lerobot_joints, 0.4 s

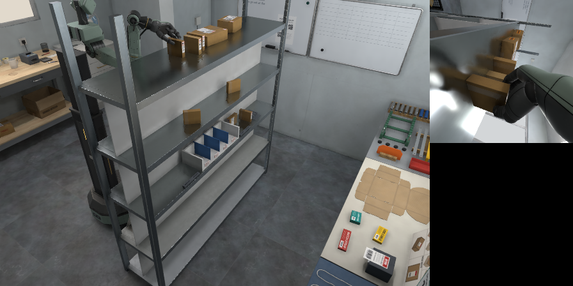R joints 97 80 89 46 -106 -80, 143 -695 849, 1 -87 -49, 100 2 -1, 28, tips 19 32 148, 31 79 150, 8 79 149, -13 52 67. Torso joints 827. Base. Camera -1267 -1926 1440, 68 45 -58, 56 -83 1
{"j1.pos": 96.9, "j2.pos": 79.6, "j3.pos": 89.3, "j4.pos": 45.6, "j5.pos": -106.1, "j6.pos": -80.2, "grip.pos": 24, "thumb_x.pos": 19.1, "thumb_y.pos": 32.3, "thumb_z.pos": 148.1, "index_x.pos": 30.8, "index_y.pos": 79.2, "index_z.pos": 149.7, "middle_x.pos": 7.7, "middle_y.pos": 79.0, "middle_z.pos": 149.4, "ring_x.pos": -13.4, "ring_y.pos": 51.8, "ring_z.pos": 67.1, "t1.pos": 827.0, "forward.pos": 0.0, "left.pos": 0.0, "turn_left.pos": 0.0}

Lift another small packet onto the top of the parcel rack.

{"j1.pos": 96.9, "j2.pos": 86.0, "j3.pos": 83.1, "j4.pos": 45.6, "j5.pos": -106.2, "j6.pos": -80.0, "grip.pos": 41, "thumb_x.pos": 19.1, "thumb_y.pos": 22.3, "thumb_z.pos": 148.1, "index_x.pos": 30.8, "index_y.pos": 89.2, "index_z.pos": 149.7, "middle_x.pos": 7.7, "middle_y.pos": 89.0, "middle_z.pos": 149.4, "ring_x.pos": -13.3, "ring_y.pos": 49.4, "ring_z.pos": 76.9, "t1.pos": 827.0, "forward.pos": -0.1, "left.pos": 0.0, "turn_left.pos": 0.0}
